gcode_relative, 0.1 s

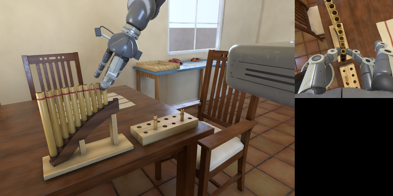R 470 382 261, 4 52 -85, 100 -9 0, 10, tips 0 -19 175, 30 98 176, 0 14 178, -30 98 175. Camera -145 426 402, 90 -28 -32, -31 -95 -3

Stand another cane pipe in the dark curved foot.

G91 G1 X0.1 Y-0.3 Z-2.2 A0.0 B0.0 C0.0 S0.0
